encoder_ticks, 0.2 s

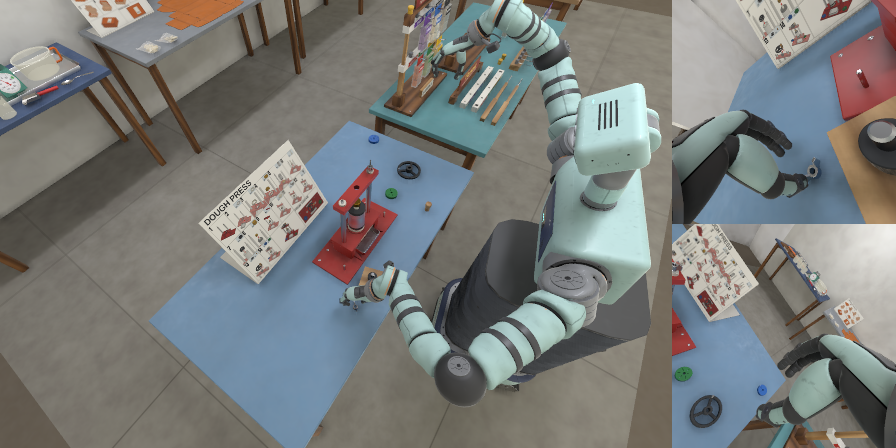R joints 111 90 -54 100 133 -115 75, 499 -308 462, 0 0 -100, 100 5 0, 46, tips 12 10 105, 18 68 105, 3 69 105. L joints 79 78 -86 112 62 -73 115, 547 316 60, 0 0 -100, -93 -38 0, 33, tips 12 -17 104, 17 -62 105, 4 -62 105. Torso joints 175. Base. Camera 425 638 1019, 25 -49 -83, -92 -39 -5
3313,3068,1437,3191,3556,745,2898,46,12,10,105,18,68,105,3,69,105,2942,2933,1073,3326,2758,1214,3352,33,12,-17,104,17,-62,105,4,-62,105,175,0,0,2048

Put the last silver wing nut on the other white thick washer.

3313,3068,1437,3190,3555,745,2898,46,12,10,105,18,68,105,3,68,106,2908,2907,1069,3300,2713,1234,3366,23,12,-22,104,17,-57,105,4,-57,105,175,0,0,2048
